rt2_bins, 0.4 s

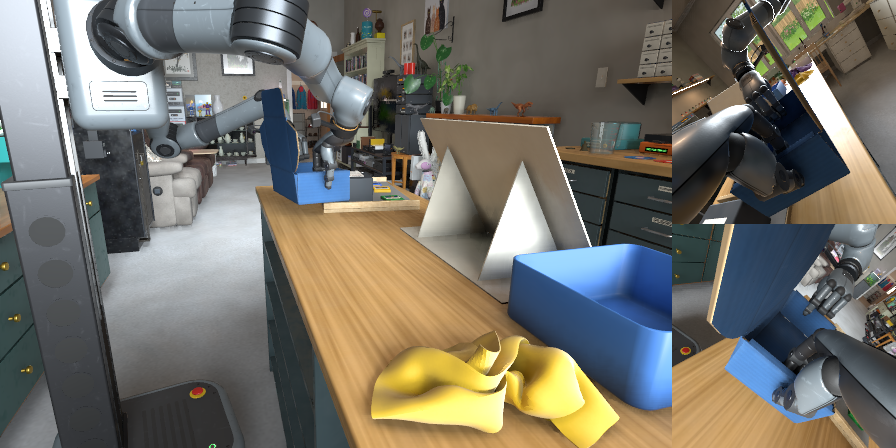R 469 -136 914, 1 0 -100, -2 100 0, 4, tips 16 38 123, 25 58 124, 6 58 124, -13 57 121. L 463 68 918, 1 -36 -93, -3 93 -36, 5, tips 22 -25 125, 24 -49 120, 6 -45 74, -13 -40 67. Base. Camera 41 -1056 1096, 43 86 -27, 90 -44 -1

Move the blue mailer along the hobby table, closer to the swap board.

0 128 129 128 128 128 128 255 128 128 128 128 128 128 128 128 128 128 128 128 128 128 128 128 128 128 254 128 128 128 128 128 128 128 128 128 128 128 128 128 128 100
